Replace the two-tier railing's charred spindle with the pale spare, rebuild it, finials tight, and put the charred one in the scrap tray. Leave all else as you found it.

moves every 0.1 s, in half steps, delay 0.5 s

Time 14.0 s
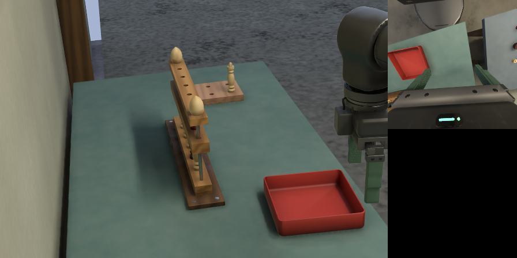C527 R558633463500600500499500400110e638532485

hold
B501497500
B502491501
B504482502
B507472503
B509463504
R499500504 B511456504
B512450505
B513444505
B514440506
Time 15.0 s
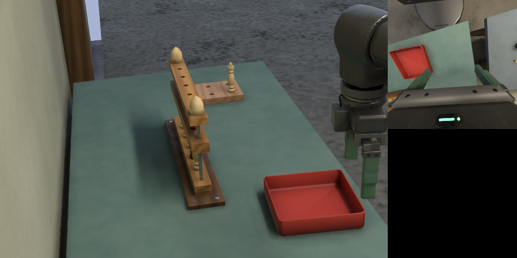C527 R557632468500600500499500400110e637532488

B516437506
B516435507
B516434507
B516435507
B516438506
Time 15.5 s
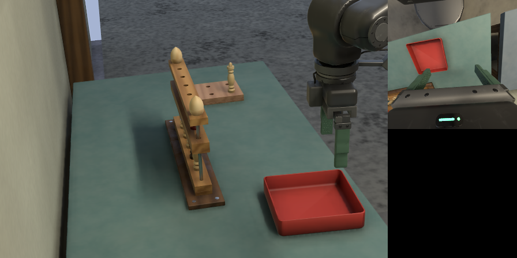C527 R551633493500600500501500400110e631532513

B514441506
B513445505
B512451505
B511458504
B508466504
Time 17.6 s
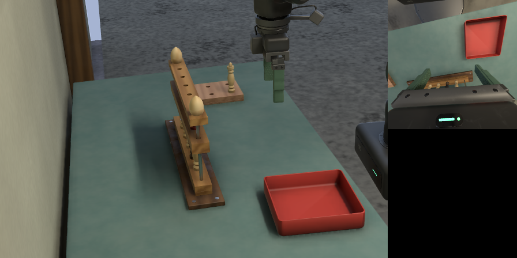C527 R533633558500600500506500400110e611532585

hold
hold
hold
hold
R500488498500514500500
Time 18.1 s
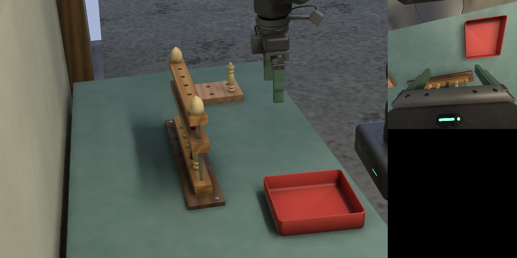C527 R533633558500600500506500400110e611532585

R501476494500534500500
R497458487500560500500
R488446483500582500460
R470450479500592500460
R452464475500596500460
R438480474500598500460
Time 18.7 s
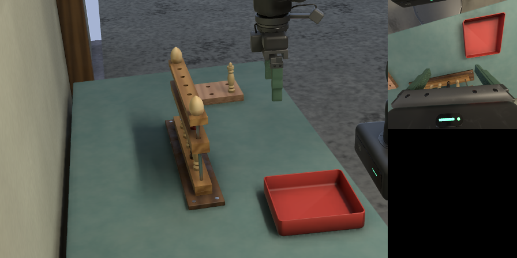C527 R533631557500600500498500400110e612532585

R434494477500600500476
R431502480500600500500
R431504480500598502500
R431504480500598502500
R433502481500598502500
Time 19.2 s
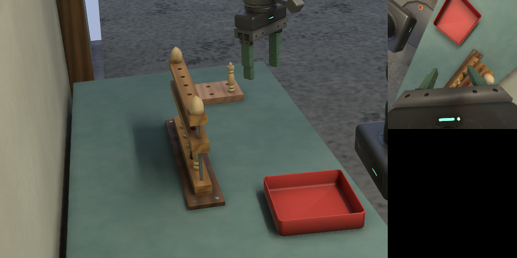C527 R525619551500600500426500433063e609533583

R435502481500596502500
R440502482500590500500
R456502488500568500500
R471500493500542502500
R488498497500520502500
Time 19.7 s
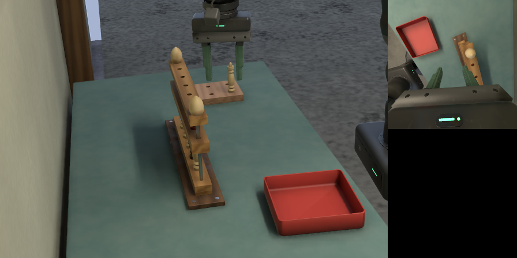C527 R506620545500600500402500521050e592537574

hold
hold
hold
hold
hold
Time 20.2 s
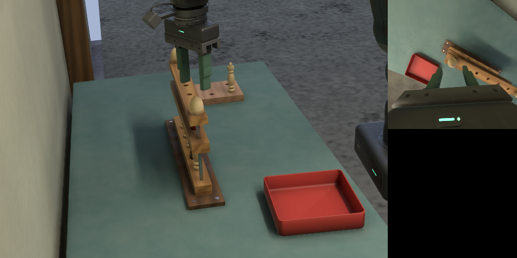C527 R493620541500600500434500575050e579543569

R503498503
R505496503
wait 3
R502516500
R500534500500500500494
R500548500
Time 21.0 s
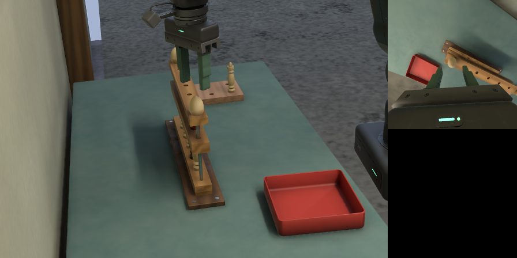C527 R493620541500600500435500576050e579543569

R502554500
R504546501
R504530501
R502514500
hold
hold
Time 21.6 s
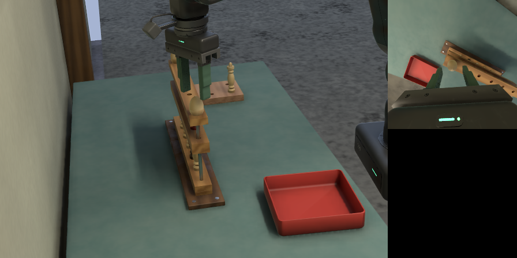C527 R493627541500600500435500576050e578544568

hold
hold
hold
R502498502500500500473
hold
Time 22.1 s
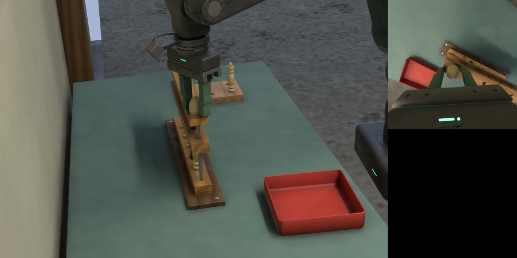C527 R493635541500600500435500576044e576545567

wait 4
R502498500500474500500
R502498500500426500500
R502498500498392500500
R502498502498382500500
R502498502500382500500
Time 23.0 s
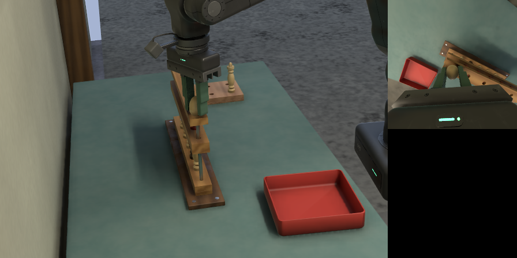C527 R493635541500600500435500576028e576545567

R502498502500382500500
R502498500498382500500
R502498500500384500500
R502498500500384500500
R502498502500382500500
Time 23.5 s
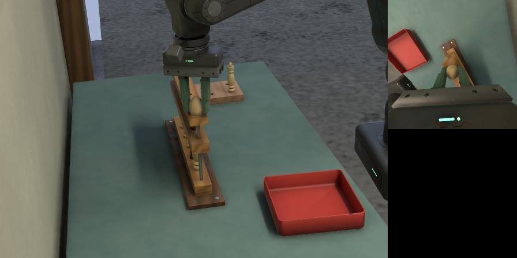C527 R493635541500600500401500515028e576545567

R502498502500382500500
R502498502500382500500
R502498500500384500500
R502498500500384500500
R502498500500382500500
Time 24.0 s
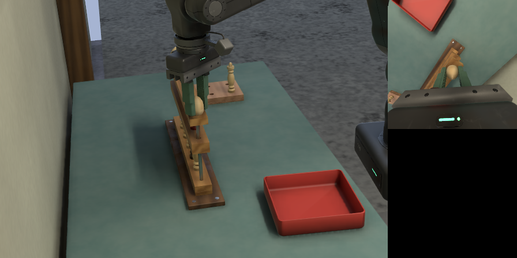C527 R493635541500600500443500418028e576545567

R502498500500382500500
R502498500500382500500
R502498500500382500500
R502498500500384500500
R502498500500384500500
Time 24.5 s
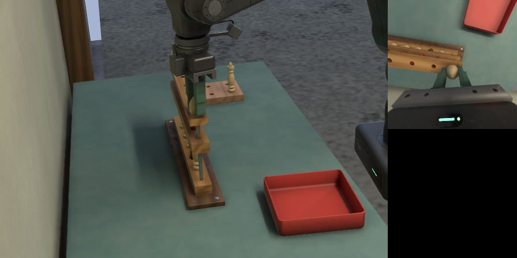C527 R493635541500600500549500413028e576544567

R502498500500382500500
R502498500500382500500
R502498500500382500500
R502498500500384500500
R502498500500384500500
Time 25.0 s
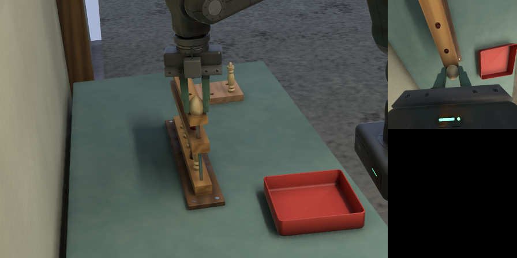C527 R493634541500600500600500507028e576544567

R502498500500382500500
R502498500500408500510
R502498500500458500500
R502498500500490502500
hold
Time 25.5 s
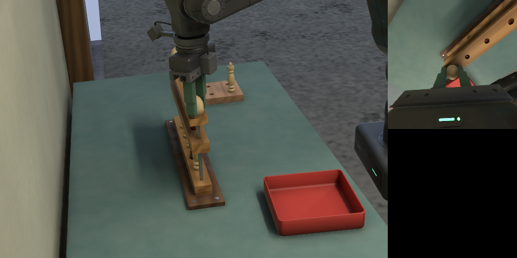C527 R493634541500600500537500593028e576545567

hold
hold
R503498503500528500500
R503498503500574500500
R502498502500606500500
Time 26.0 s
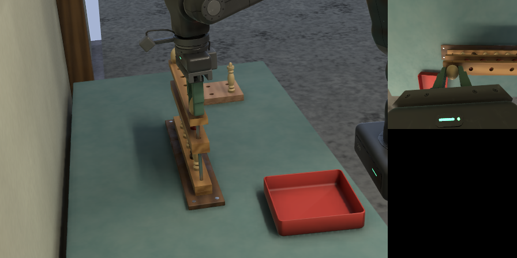C527 R493634541500600500474500597038e576545567

R502498500500616500500
R502498500500618500500
R502498502500616500500
R502498502500616500500
R504498501500618500500
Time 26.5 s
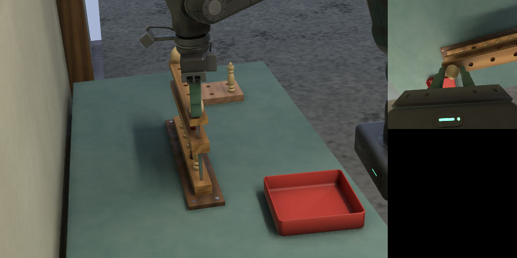C527 R493634541500600500511500599038e576544567

R504498501500618500500
R502498502500616500500
R502500502500616500500
R502500500500618500500
R502498500500618500500
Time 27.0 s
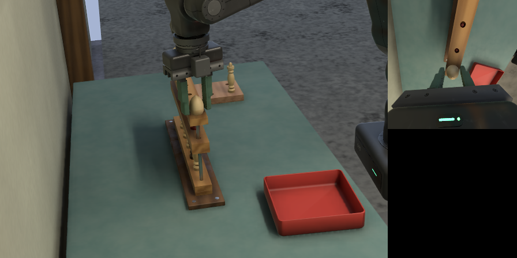C527 R493634541500600500594500533038e576545567

R502498500500616500500
R503498503500616500500
R503498503500618500500
R502498502500618500500
R502498500500618500500
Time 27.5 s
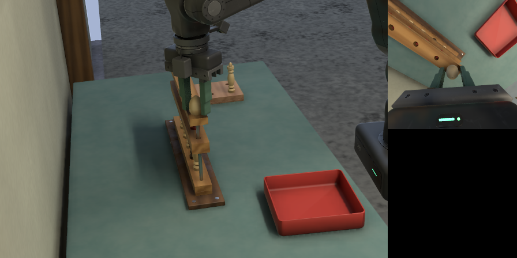C527 R493634541500600500571500429038e576545567

R502498500500616502500
R502498500500616502500
R502498502500618500500
R502498502500618500500
R502498500500616500500
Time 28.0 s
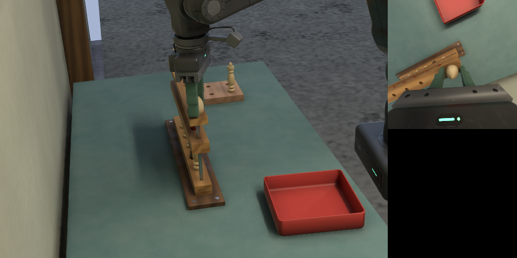C527 R493634541500600500467500406038e576545567

R504498501500616500500
R503500503500618500500
R502498502500618502500
R502498500500590502478
R502498500500542500500
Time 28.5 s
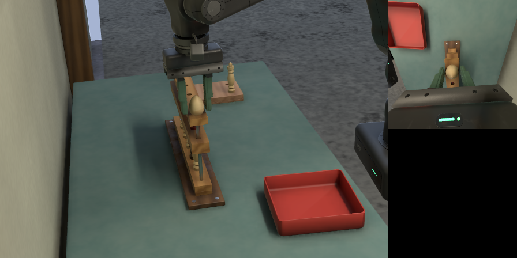C527 R493634541500600500401500489038e576545567

hold
hold
hold
hold
hold
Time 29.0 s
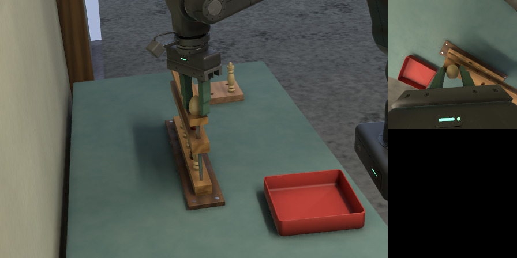C527 R493634541500600500434500575038e576544567

hold
R503498503500450500500
R503498503500400500500
R503498503500384500500
R503498503500384500500
R502498502500382500500
R502498502500382500500
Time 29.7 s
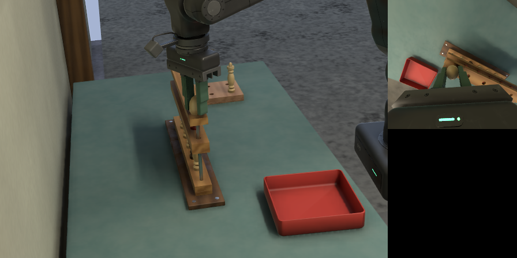C527 R493634541500600500434500576028e576545567

R502498502500384500500
R502498502500382500500
R502498502500382500500
R502498502500384500500
R502498502500384500500
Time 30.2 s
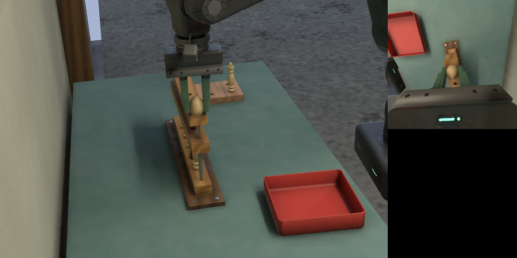C527 R493634541500600500402500481028e576545567

R502498502500382500500
R500498502500382500500
R500498500500382500500
R500498500500382500500
R500498500500384500500
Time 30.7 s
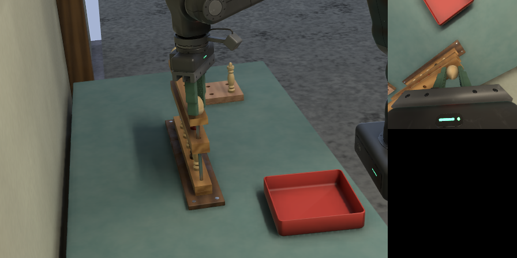C527 R493634541500600500474500404028e576544567

R502498500500384500500
R502498500500382500500
R502498500500382500500
R502498500500382500500
R502498500500382500500
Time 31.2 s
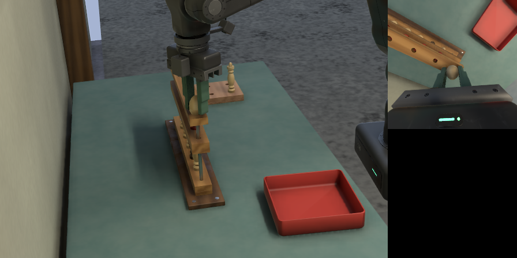C527 R493634541500600500576500435028e576544567

R502498500500384500500
R502498500500384500500
R502498500500382500500
R504498501500382500500
R504498501500392500510
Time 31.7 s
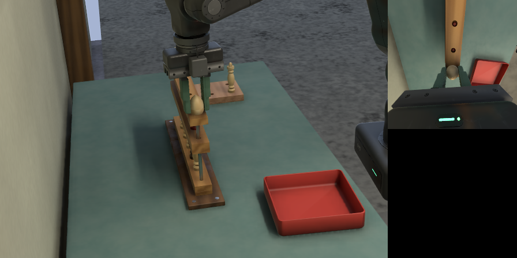C527 R493634541500600500592500540028e576544567

R504498501500432500500
R504498501500476500500
hold
hold
hold
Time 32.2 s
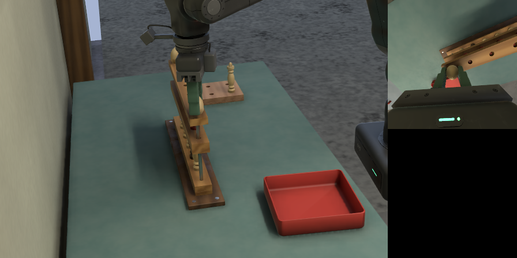C527 R493634541500600500504500600028e576545567

R502498502500508500500
R502498502500550500500
R502498502500594500500
R502500500500614500500
R502500500500618500500
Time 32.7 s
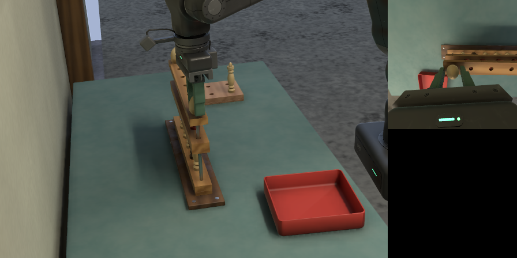C527 R493634541500600500474500597038e576544567

R502498502500618500500
R502498502500616500500
R502498500500616500500
R502498500500618500500
R502498502500618500500
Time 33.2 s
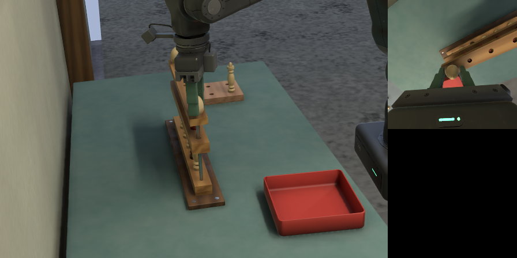C527 R493634541500600500533500594038e576545567

R503498503500616500500
R504498501500616500500
R502498500500618500500
R502498502500618500500
R502498502500616500500
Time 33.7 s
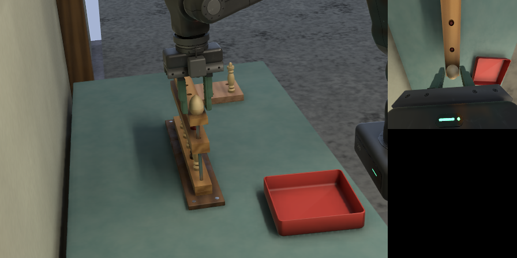C527 R493634541500600500599500511038e576545567

R502498500500616500500
R502498500500618500500
R502498502500618500500
R503498503500616500500
R504498501500616500500
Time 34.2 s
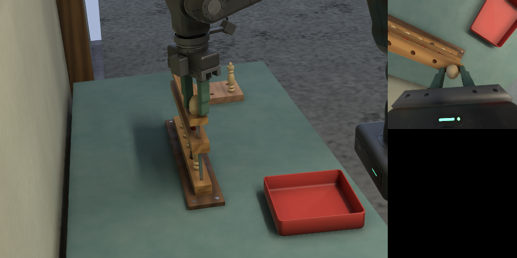C527 R493634541500600500553500415038e576544567

R502498500500618500500
R502498500500618500500
R502500502500616500500
R502498502500616502500
R502498500500618502500
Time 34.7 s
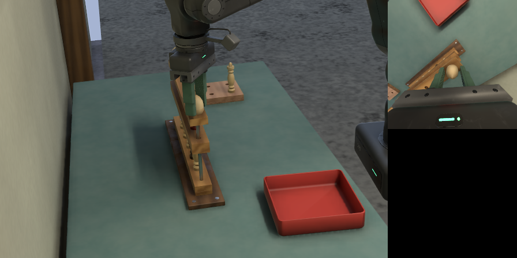C527 R493634541500600500447500415038e576545567

R504498501500618500500
R502500502500608500478
R502498502500568500500
hold
hold
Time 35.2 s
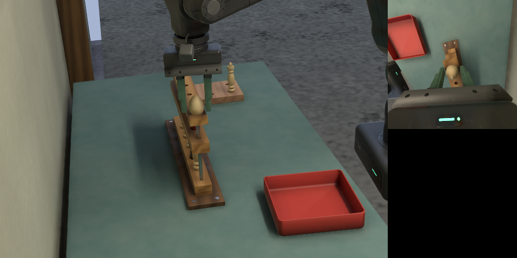C527 R493634541500600500401500511038e576545567

hold
hold
hold
hold
R502500500500450500500
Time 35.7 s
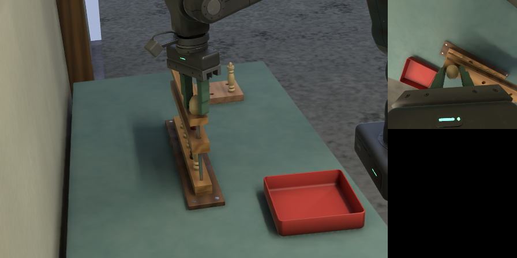C527 R493634541500600500435500576029e576545567

R502500500500400500500
R502502500500384500500
R502502500500384500500
R502502500498384500500
R502502502498384500500
R502502502500382500500
R502502500500382500500
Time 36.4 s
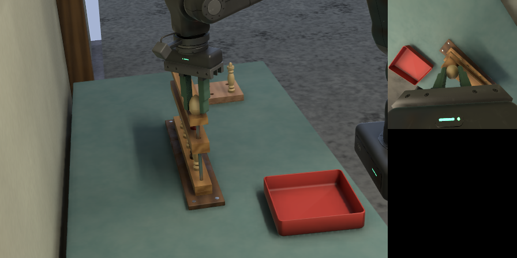C527 R493634541500600500411500546028e576545567

R502502500500382500500
R502502500500382500500
R502502500500384500500
R502502500500384500500
R502502500500382500500
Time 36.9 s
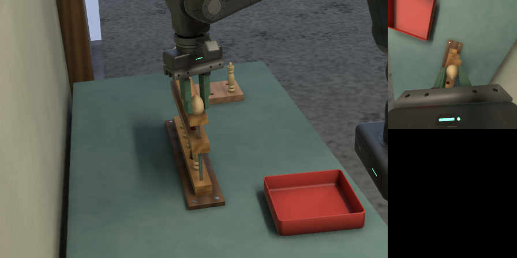C527 R493634541500600500419500441028e576545567

R502504500500382500500
R502504500500382500500
R502504500500384500500
R502504500500384500500
R502504500500382500500
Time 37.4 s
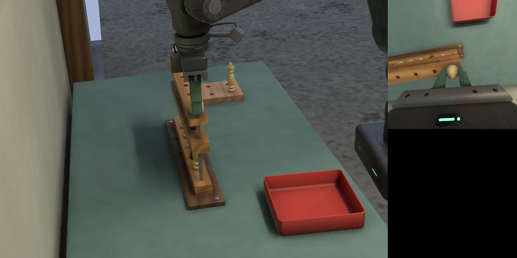C527 R493634541500600500518500402028e576544567

R502504500500382500500
R502504500500382500500
R502504500500384500500
R502504500500384500500
R502504500500382500500
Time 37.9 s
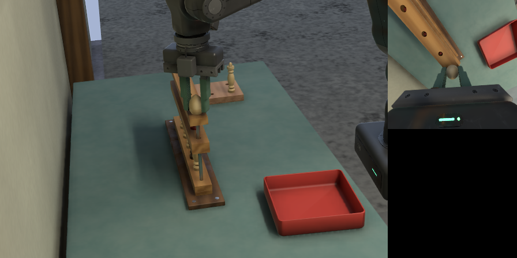C527 R493634541500600500596500474028e577544567

R502504500500382500500
R502504500500382500500
R502504500500392500500
R502504500500434500500
R502504500500476500500
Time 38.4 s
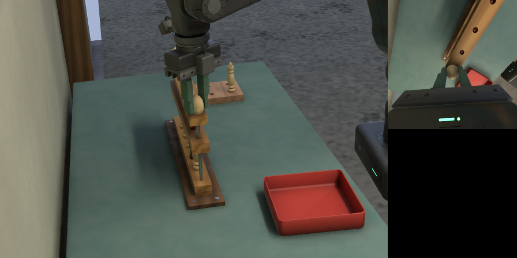C527 R493634541500600500566500575028e576544567

hold
hold
R502502502500502500510
R502498502500510500500
R502498500500550500500
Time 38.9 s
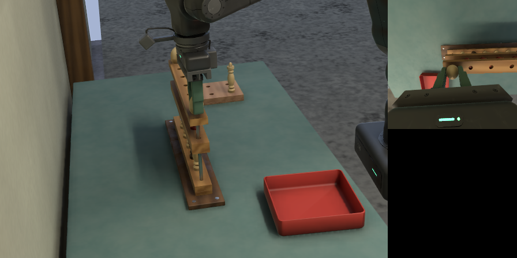C527 R493634541500600500476500597028e576545567

R502498500500594500500
R503498503500614500500
R503498503500618500500
R502498500500618500500
R502498500500618500500
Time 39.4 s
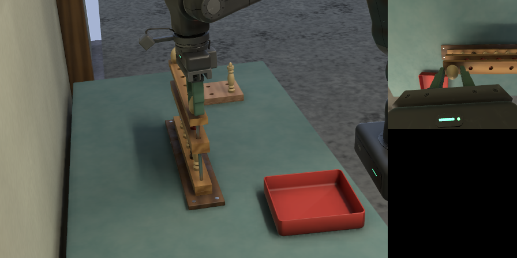C527 R493634541500600500482500598038e576545567

R502498502502618500500
R502498502502616500500
R502498500500616500500
R504498501500618500500
R503498503500618500500
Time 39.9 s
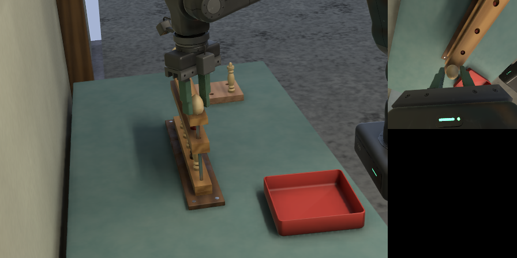C527 R493634541500600500578500562038e576544567

R502498502500618500500
R502500500500618500500
R502500500500616500500
R502498500500616500500
R502498502500618500500
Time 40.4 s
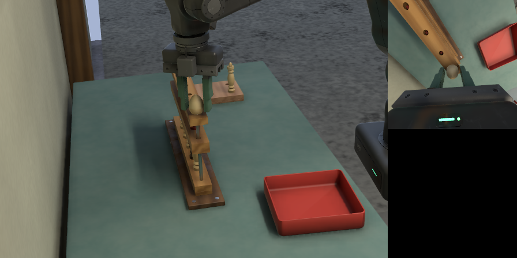C527 R493634541500600500590500456038e576545567

R503498503500618502500
R503498503500616502500
R502498500500616500500
R502500500500618500500
R502500500500618500500
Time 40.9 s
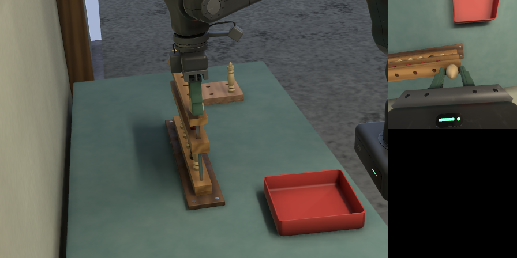C527 R493634541500600500500500400038e576545567

R502498502500608500478
R502498502500568500500
hold
hold
hold
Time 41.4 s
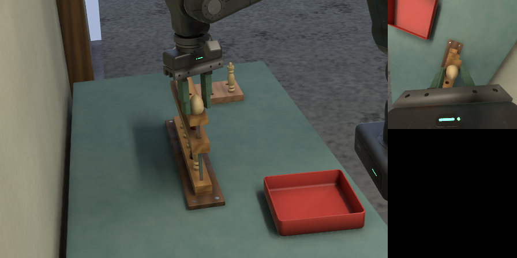C527 R493634541500600500410500457038e576544567

hold
hold
hold
R502498500500450500500
R502498500500400500500
R502500500498386500500
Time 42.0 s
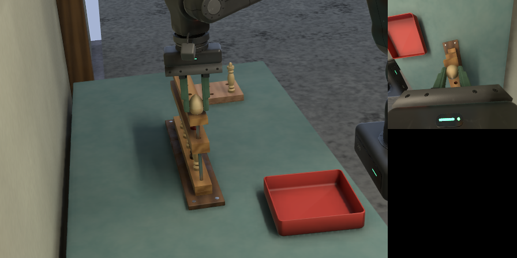C527 R493634541500600500400500497028e576545567

R502500500498384500500
R502500502500382500500
R502500502500382500500
R504500501500384500500
R504500501500384500500
R502500500500382500500
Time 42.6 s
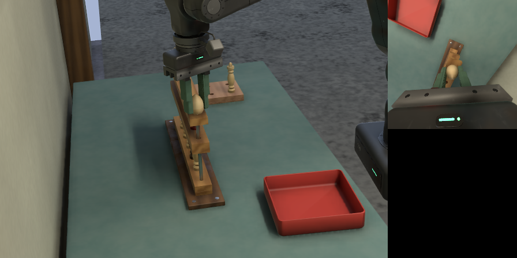C527 R493634541500600500426500433028e576545567

R502500500500382500500
R502500500500382500500
R502500500500382500500
R502500502500384500500
R502500502500384500500
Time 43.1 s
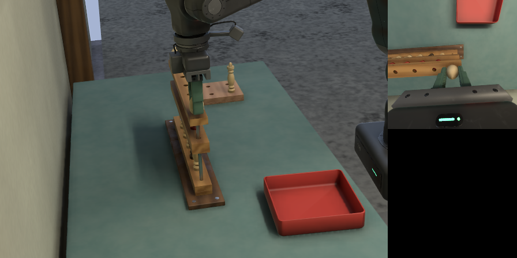C527 R493634541500600500529500404028e576544567

R504500501500382500500
R502500500500382500500
R502500502500384500500
R502500502500384500500
R502500500500382500500
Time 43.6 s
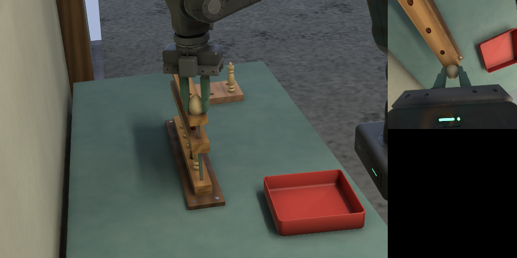C527 R493634541500600500599500484028e576544567

R502500500500382500500
R502500500500382500500
R502500500500390500500
R502500502500432500500
hold
